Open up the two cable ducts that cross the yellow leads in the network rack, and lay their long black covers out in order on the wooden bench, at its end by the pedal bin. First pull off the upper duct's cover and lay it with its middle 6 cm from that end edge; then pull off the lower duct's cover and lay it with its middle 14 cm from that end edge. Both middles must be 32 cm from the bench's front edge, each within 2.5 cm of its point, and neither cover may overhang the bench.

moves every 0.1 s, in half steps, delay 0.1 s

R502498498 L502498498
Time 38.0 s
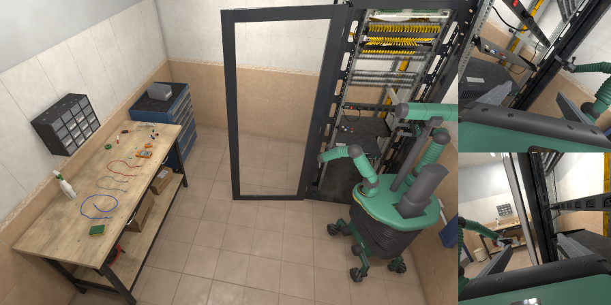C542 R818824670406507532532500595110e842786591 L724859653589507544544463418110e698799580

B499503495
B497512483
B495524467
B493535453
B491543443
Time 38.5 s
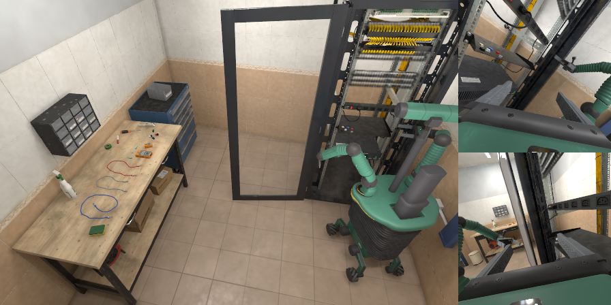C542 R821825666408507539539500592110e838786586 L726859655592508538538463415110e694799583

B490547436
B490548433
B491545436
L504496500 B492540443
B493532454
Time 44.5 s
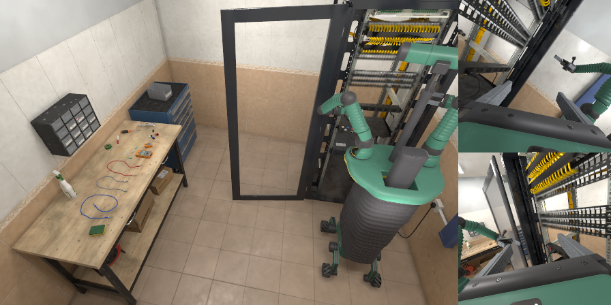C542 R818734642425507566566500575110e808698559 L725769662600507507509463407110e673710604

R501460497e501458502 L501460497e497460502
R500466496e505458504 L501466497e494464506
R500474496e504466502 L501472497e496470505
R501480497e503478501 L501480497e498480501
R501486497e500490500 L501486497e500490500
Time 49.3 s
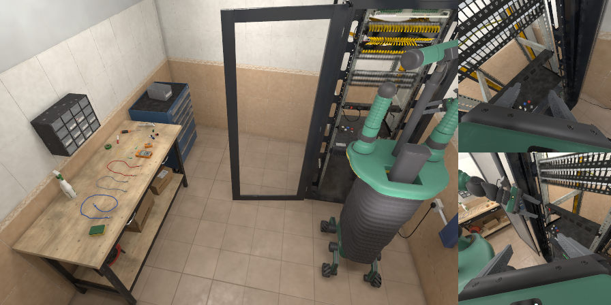C542 R822756634431554547559504581110e810686561 L776771680541563566539553425064e711686580

R507522488492496488500 L525424502536498503495
R507522488492496488500 L527414503536498503500
R508522486492496488500 L526406505536496503495
R511522485492498488500 L524398506537496505500
R510520487492498488500 L522390505536496507500
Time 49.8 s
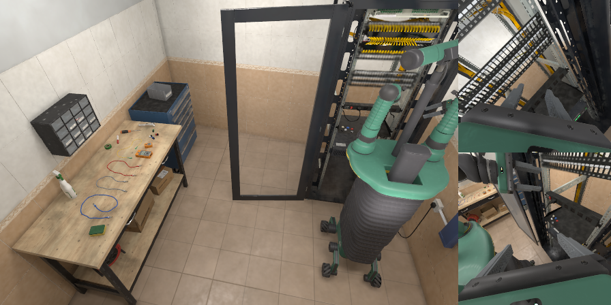C542 R825762632435564541556504583110e811686562 L783750682538539584539575447054e711686574

R510520487492496488500 L517388505532496507500
R511520485492496488500 L513386506529494508500
R513518486494496489500 L510386507526494509500
R513516486494496489500 L506386507521496512500
R513518486492496488500 L504386506519496513500
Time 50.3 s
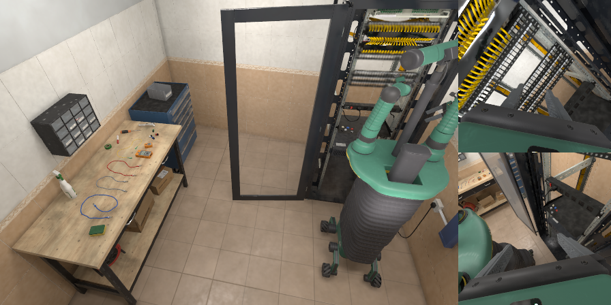C542 R829768628441573535554503584110e811686562 L788720684531518593534589471054e711686569

R513516486492496488500 L500388504518498514500
R510514487494496489500 L497388501515500515500
R509512489496496489500 L494386499512502516500
R509508491497496492500 L490388498512504516500
R506506492497498492500 L487388494514506517500
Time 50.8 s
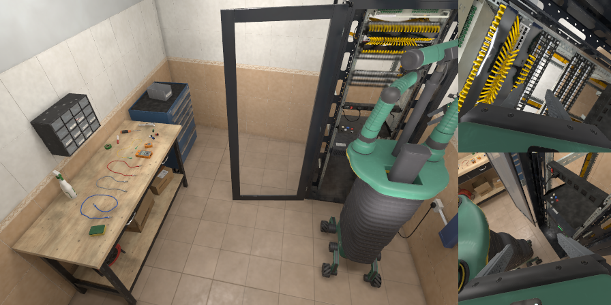C542 R833773626447580528551503586110e811686563 L788691685529510595521596483054e711686568

R504506491496498494500 L482388492514506517500
R503504493498498495500 L477392488514508517500
R502502495 L472396483517510516500
R500500496499500497500 L472408483515510515500
R500500496499500497500 L473428486512506512500
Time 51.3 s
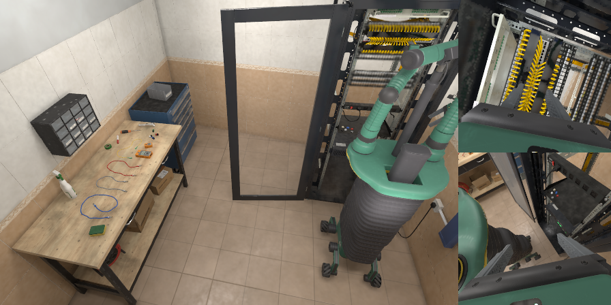C542 R834775624450583526550503587110e812687563 L784663683535503594505600495054e707686567

R499498497499500497500 L481452489508504508500
R499498497 L488472493505502504500
R499498497 L491486496504502502500
L495492498
hold
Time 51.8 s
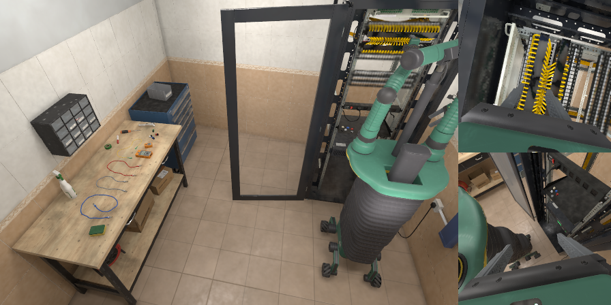C542 R835776624451584525550503587110e811687563 L781654681538500593500600500054e705686567

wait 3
L495496496
R495494498 L493494495
R493494495 L492494494
hold
hold
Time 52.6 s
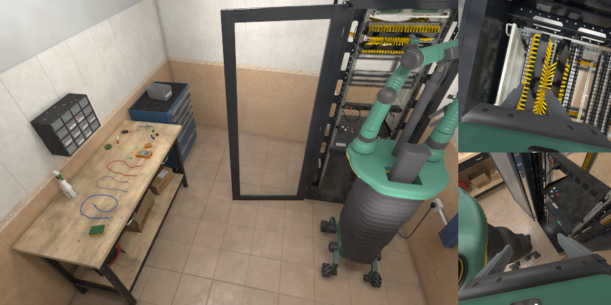C542 R835775624451584525550503587110e811686563 L781654681538500593500600500054e705686567

hold
L497498503500498500500
L498498525500492500500
L499500552500484500500
L500500570500480500500
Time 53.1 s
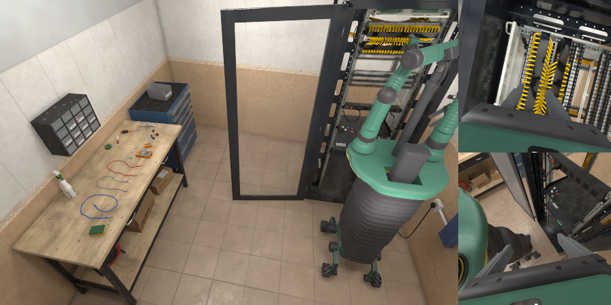C542 R834775624451584525550503587110e811686563 L780654683536500593500600500054e706686569

L499500576501480498500
R497498501 L501498568501486498500
L501498553503492499500
L502496540502496501500
L501494533
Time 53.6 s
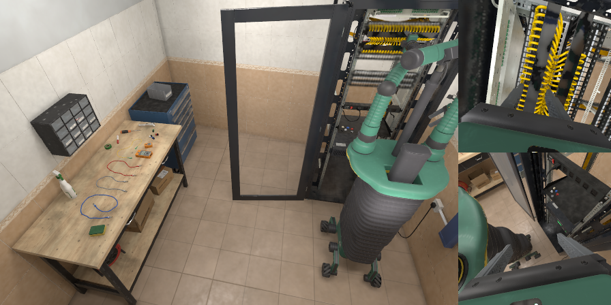C542 R835775624451584525550503587110e811686563 L782655702522501598500600499054e714687587

L501494522
L499496513
L498496504
hold
hold
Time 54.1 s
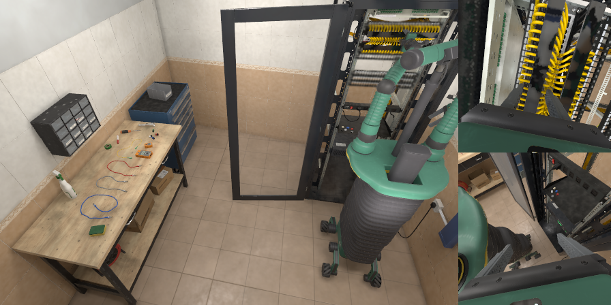C542 R834775624451584525550503587110e811686562 L783655708521500598500600500054e716688593

hold
hold
L496498500
L497498503
L497498507
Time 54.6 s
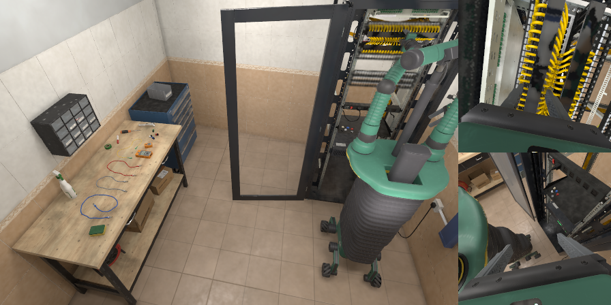C542 R834775624451584525550503587110e811686562 L783655708521500598500600500054e716688593

L499498508
L499496508
L499496508
L499498508
L497498507
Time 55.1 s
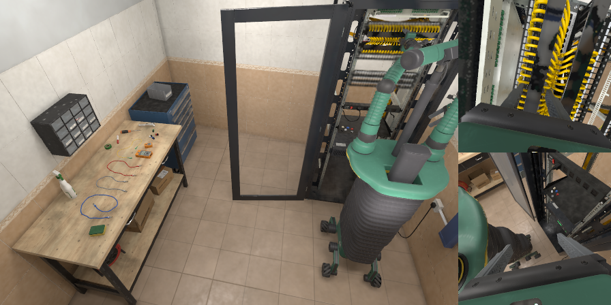C542 R834775624451584525550503587110e811686562 L784655711521500598500600500054e717689596

L497498507
L496498509
L498498510
L498496510
L499498508
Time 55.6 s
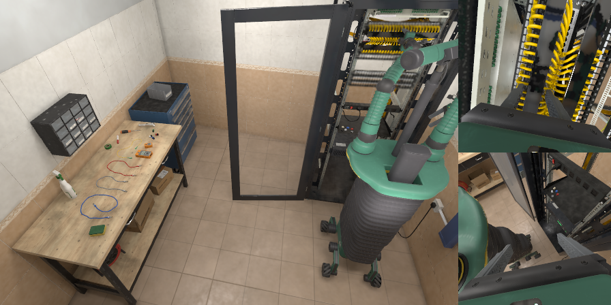C542 R834775624451584525550503587110e811686562 L784655714521500598500600500054e719690599

L495498498500500500497
hold
hold
hold
hold
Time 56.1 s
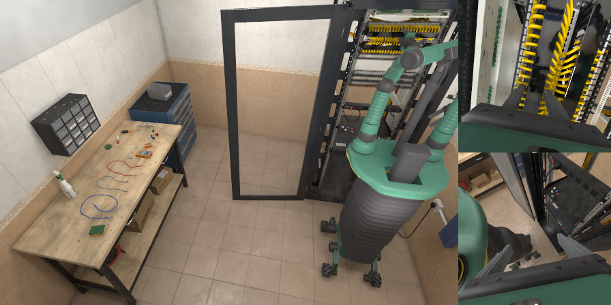C542 R834775624451584525550503587110e811686563 L784655714521500598500600500051e719690599

hold
L496498498501500498460
L496498498501500498460
L495494498500500500490
L495496498500500500490
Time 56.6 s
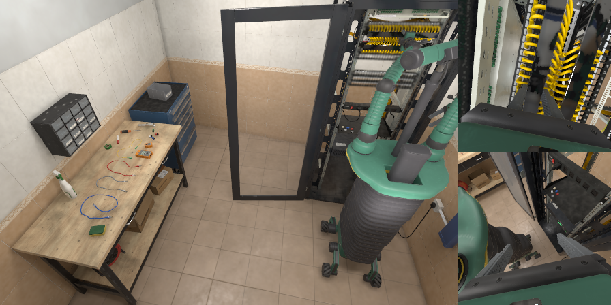C542 R834775624451584525550503587110e811686563 L784655714521500598500600500036e719690599

L495496496500500500490
L492496488500500500490
L492496479
L490496469
L487496459
L483496449
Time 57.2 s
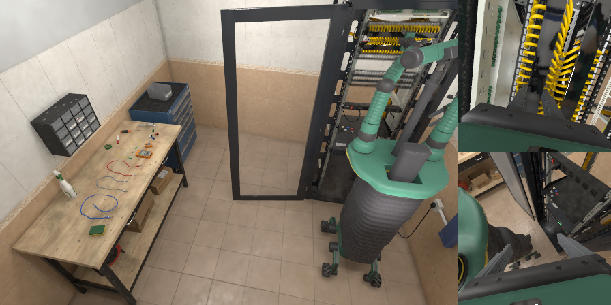C542 R835776625451584525550503587110e811686562 L784655713521500598500600500036e717689596

L486494448
L485498441
L483502429
L482506418
L482514411496498500500
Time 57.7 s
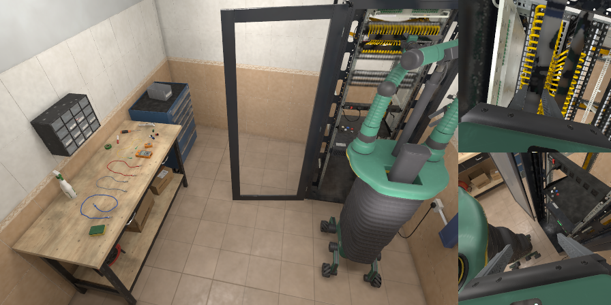C542 R834775624451584525550503587110e811686562 L780655697522500598500600500035e712686582

L485538419490498502500
L492564435486500502500
L497590462483500503500
L501606483481500505500
L504612495479500504500
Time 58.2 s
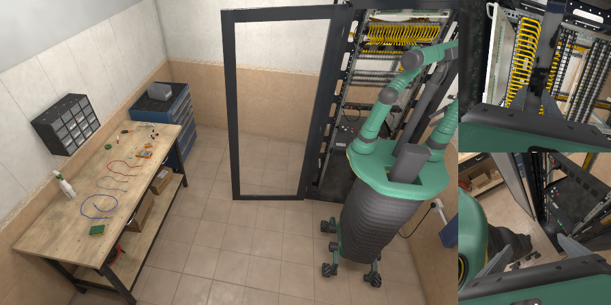C542 R834775623451584525550503587110e811686563 L778669679521508597498600492035e706686566

L503612497479500504500
L502610495479500504500
L498610490479500504500
L495610487479500504500
L493610486481502505500
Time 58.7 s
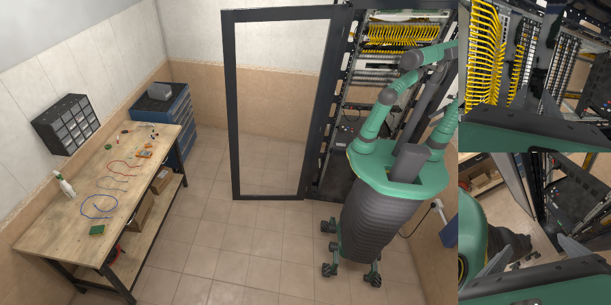C542 R834775624451584525550503587110e811686563 L780699678520526594495596474035e705687564

L489608486479502504500
L485608485479500504500
L482608481479500504500
L481608479481500505500e506500501
L477606479481500505500e508500501
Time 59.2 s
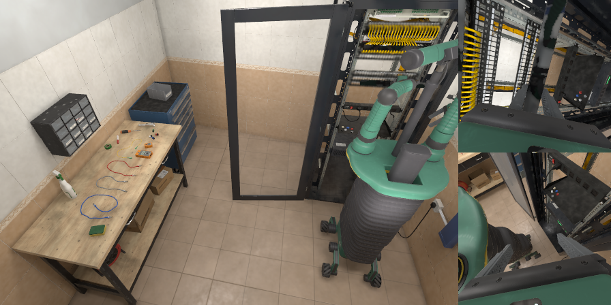C542 R834775624451584525550503587110e811686563 L777729675520544588491590457035e705686564

L472604479481500505500
L468604477479500504500
L464604478479500504500
L461604480481500505500
L460602482481500505500
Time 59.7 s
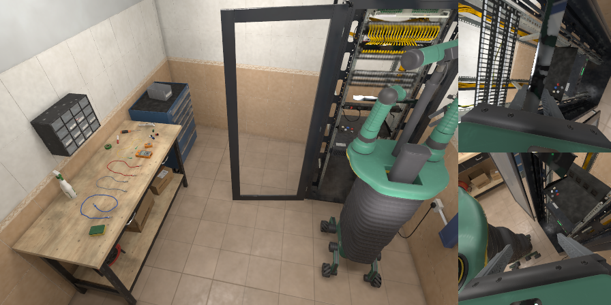C542 R834775624451584525550503587110e811686563 L770758669518560578487580442035e707686566

L460602487481500505500
L461604494479500504500
L458602501479500504500
L453600508481500505500
L447594511481500505500
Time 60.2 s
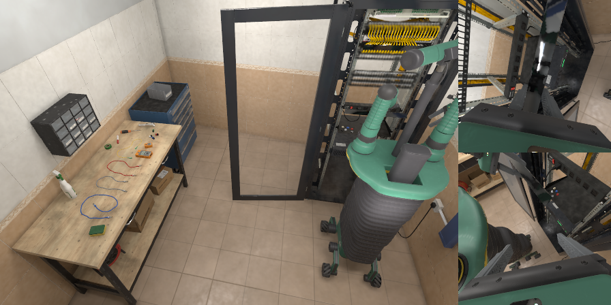C542 R834775624451584525550503587110e811686563 L760786668515574566484568428035e710686578

L438588512481500503500
L426578513484500502500
L417570514486500502500
L410560511488500503500
L405554508488500503500
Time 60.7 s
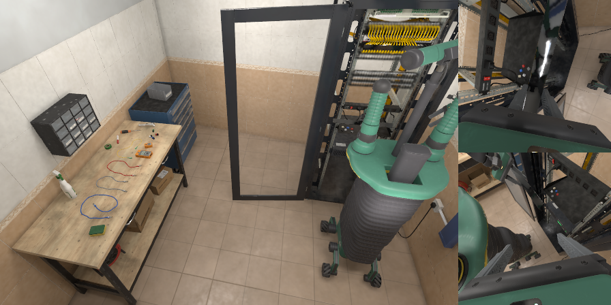C542 R834775624451584525550503587110e811686562 L744810672512584553482554418035e711689598

L403550503488500503500
L400546498489500504500
L399546490489500504500
L400546484488500503500
L404548480488500501500
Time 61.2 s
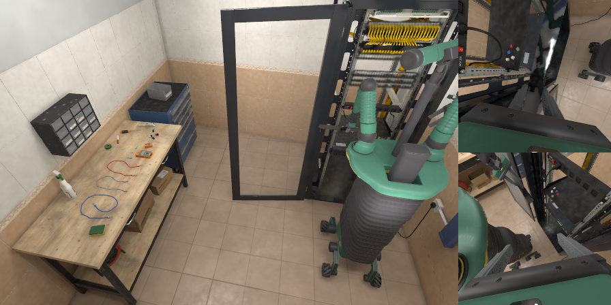C542 R834775624451584525550503587110e811686563 L718824673510590543481544412035e697693610

L412546476490500502500
L428536479492500503500
L447526486492500503500
L469516491
L485506495
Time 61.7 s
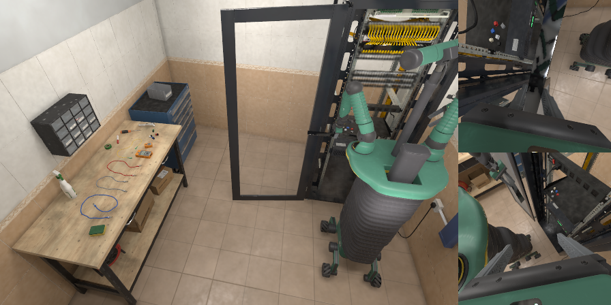C542 R834775624451584525550503587110e811686563 L697836669509593535480536409035e682700615

L493500497499500502500
hold
hold
hold
hold
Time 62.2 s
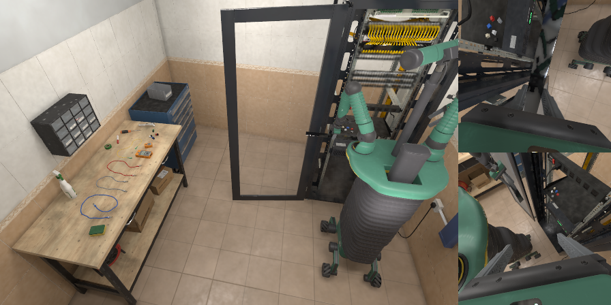C542 R834775624451584525550503587110e811686562 L695837669508594534479535408035e681701616

hold
L505496498
hold
hold
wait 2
B498503500
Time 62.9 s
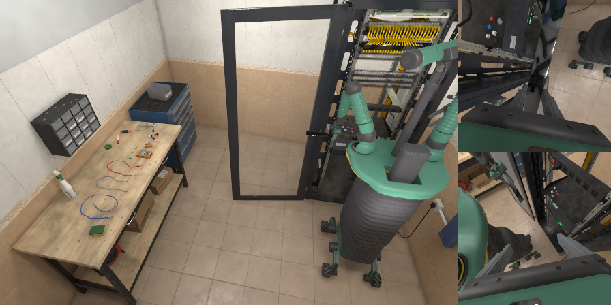C542 R834775624451584525550503587110e811686562 L696837669508594534479535408035e682701616

B494508500
B491513500
B488517500
B485522500
B482526500
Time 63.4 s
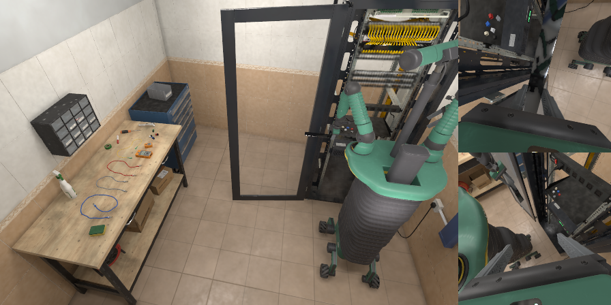C542 R830776621451583525550503587110e805686560 L691837666507594534479534408035e676700614

B480529500
B477533500
L499498497 B474537499
B472540499
B470543500
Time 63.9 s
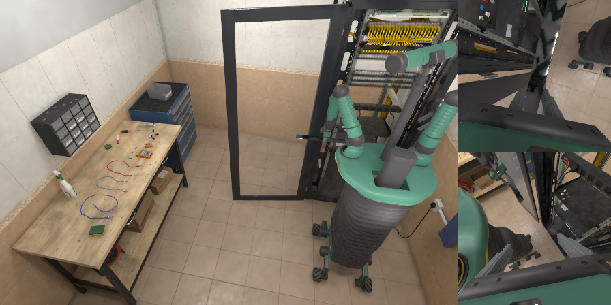C542 R809775614451584525550503587110e785686552 L671837659508594533479534408035e656701606

B467547500
B465550500
B464552500
B463554499
B461556499
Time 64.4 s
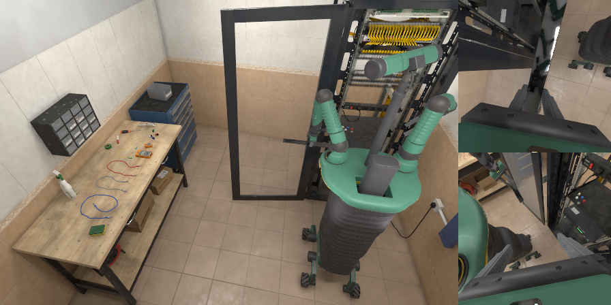C542 R779775601451584525550503587110e755686540 L641837646508594534479535409035e627701594

B460557500
B460558500
B459559500
B459559500
B459559499
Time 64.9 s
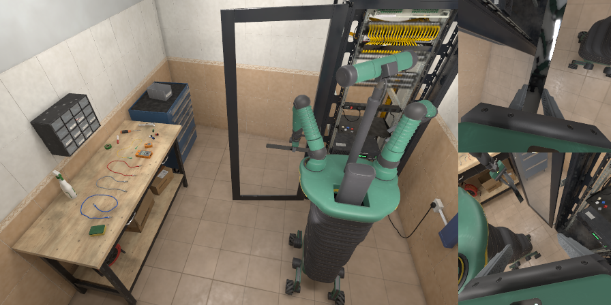C542 R743775586451584525550503587110e719686525 L605837632508594534479535409035e591701579

B459559499
B459558500
B460557500
B461556500
B462554500
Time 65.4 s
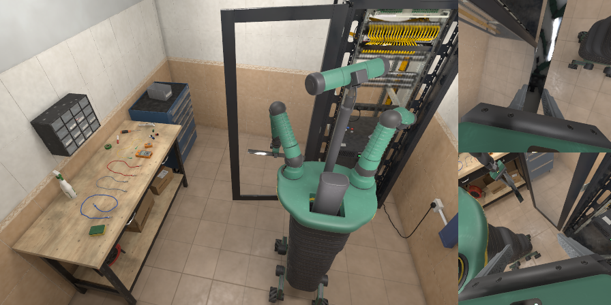C542 R706775571452584525550503586110e683686510 L568837617508594534479535409035e554701565

B463552500
B465550499
B467548499
B469545500
B472541500
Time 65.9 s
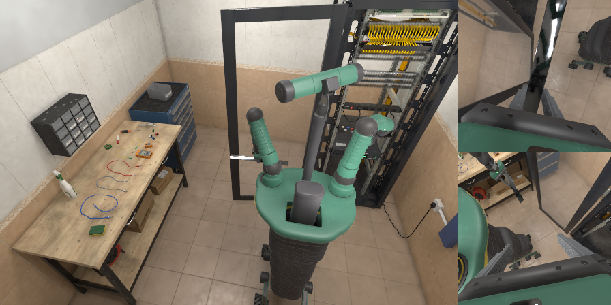C542 R673775558452584526550503586110e650686497 L535837604508594534479535409035e521701552

B474537500
B476534500
B479531500
B482526500
B484522500
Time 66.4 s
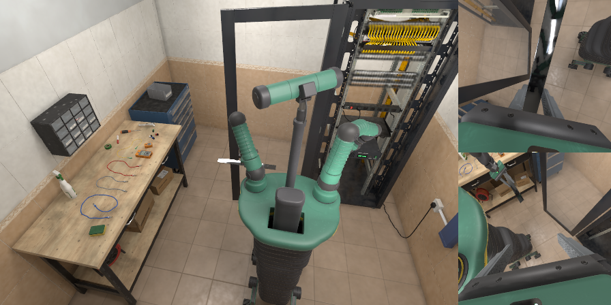C542 R650775549452584526550503586110e627686488 L512837594508594534479535409035e499701543

B487518500
B491514500
B494509500
hold
B498502500
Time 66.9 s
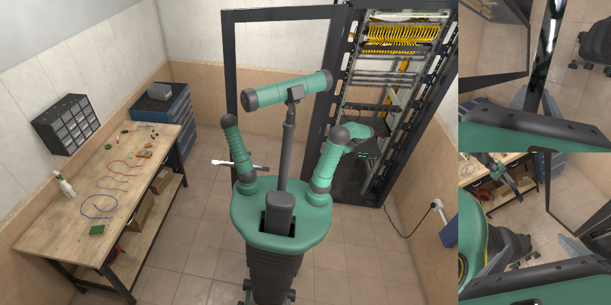C542 R639775545452584526550503586110e617686484 L501837590508594534479535409035e488700538

B497504500
B494509499
B491514499
B487519500
B484523500
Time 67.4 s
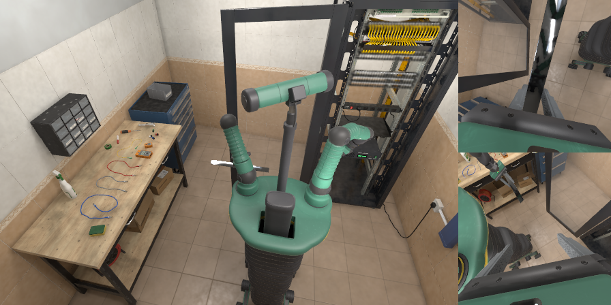C542 R638776543451583526550503586110e612686482 L500837589507594533478534409035e484701537

B481526500
B479530500
B476534500
B473537500
B471540500
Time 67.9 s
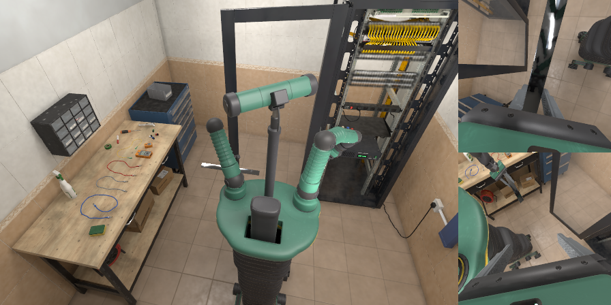C542 R618775536451584526550503586110e594686474 L480837582508594534479534409035e466701529

B469544500
B467547500
B465549500
B463552500
B461554500
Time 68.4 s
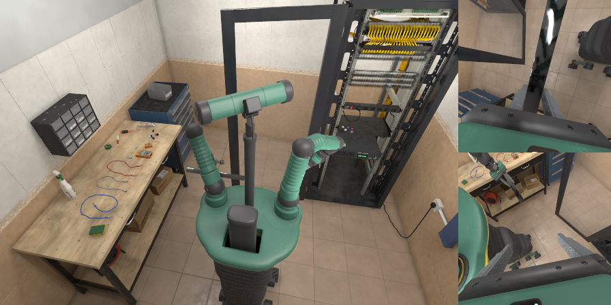C542 R591775524451584526550503586110e566686463 L452837570508594534478534409035e438701518

B460556499
B460557499
B459558500
B458558500
B458559500
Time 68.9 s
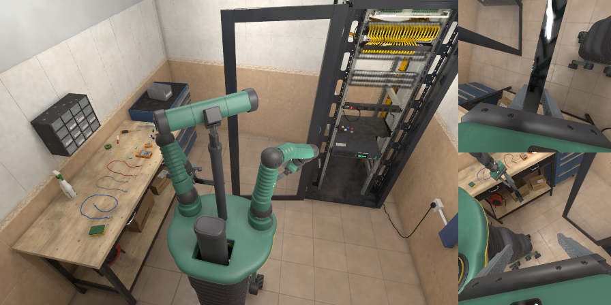C542 R555775509451584526550503586110e531686448 L417837555508594534478535409035e402701503

B458559500
B458559500
B459558500
B460557500
B460556500
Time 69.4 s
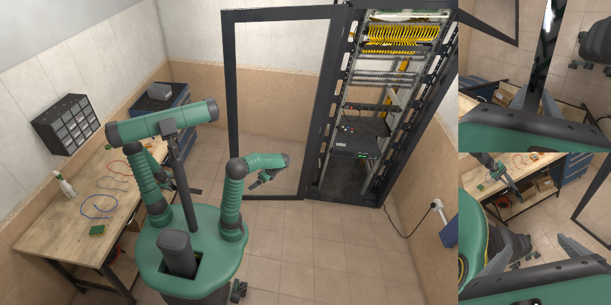C542 R517775494452584526551503586110e493686433 L379837540508594534478535409035e365701488

B461554499
B463552499
B465550500
B466548500
B468544500
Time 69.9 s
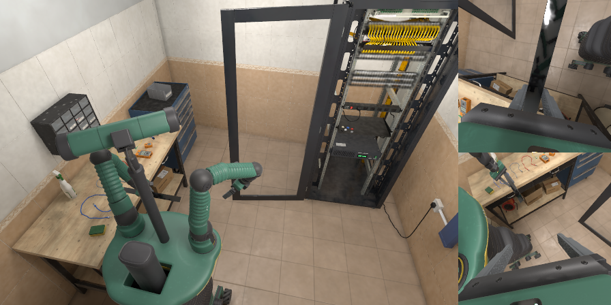C542 R483775480452584526551503586110e460686419 L345837526508594534478535409035e331701475

B470541500
B473538500
B476535500
B478531500
B480527500
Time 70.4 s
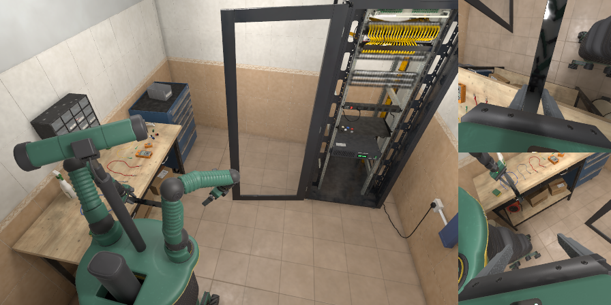C542 R457775470452584526551503586110e434686409 L319837516509594534478535409035e306701464

B484523500
B487519500
B490515500
B493510500
B496505500
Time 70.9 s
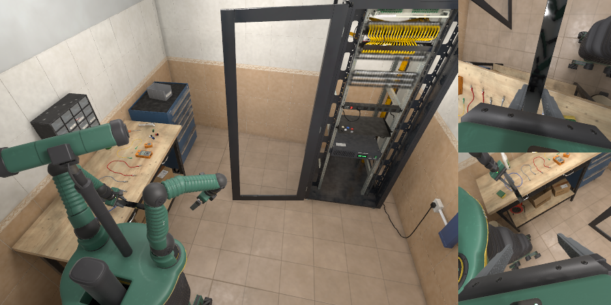C542 R443775464452584526551503586110e420686404 L305837510509594534478535409035e292700459

hold
hold
hold
hold
hold
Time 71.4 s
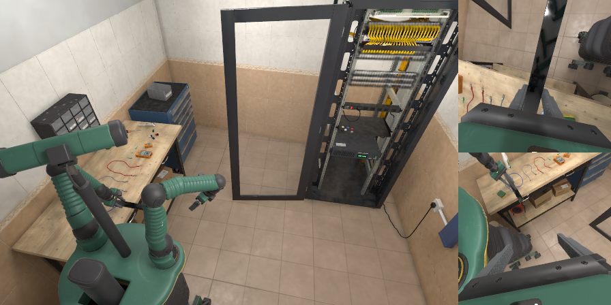C542 R443775464452584526551503586110e419686403 L305837510508594533478534409035e291700458

hold
L469502491498500499500
L439508485496500500500
L413512480495500502500
L398516478494500504500
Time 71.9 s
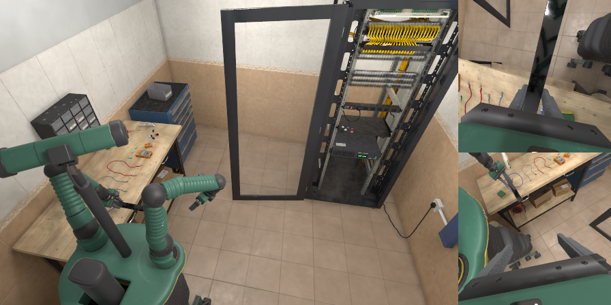C542 R443775464452584526551503586110e419686403 L299838509508594532478533408035e286701457

L394518474493498501500
L391516475493498501500
L392516473492498503500
L394516472492500503500
L394516472492500503500
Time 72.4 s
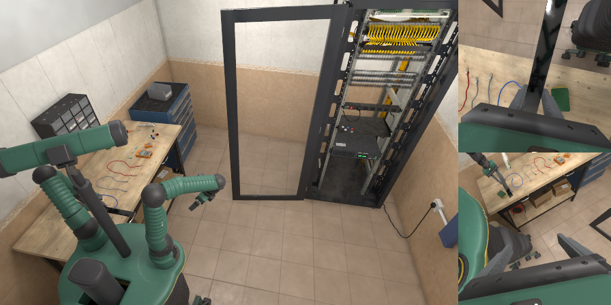C542 R442775464452584526551503586110e419686403 L270843503507596526478527406035e273706453

L396516469492500503500
L398518463492498503500
L401518457492498503500
L403520452492498503500
L405520446489500504500
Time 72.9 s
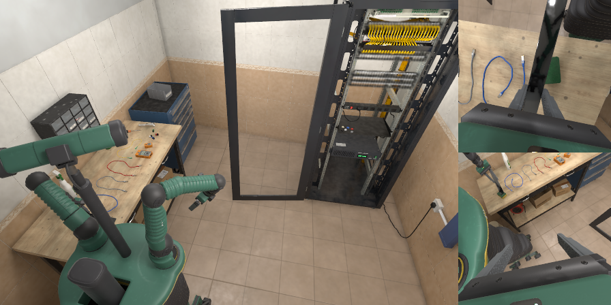C542 R442775464452584526551503586110e419686403 L243849495505598519478519404035e262714450

L411520438489500504500
L416520431489498504500
L422522423489498504500
L429522417489498504500
L432524414490498502500
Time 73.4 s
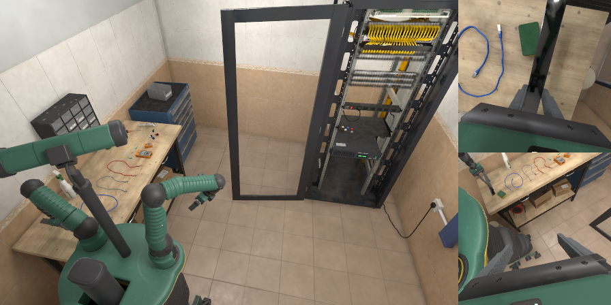C542 R442775464452584526551503586110e419686403 L218855478503600509478509403035e253723446

L435526418490498502500
L445534431492498503500
L458542445494500504500
L475552463495500502500
L487558479
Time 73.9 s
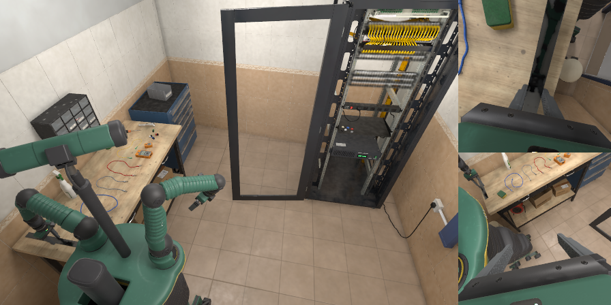C542 R442775464452584526551503586110e419686403 L202865459501600501479502402035e245734441

L497556492
L501548498
L502532501
L503516499
hold
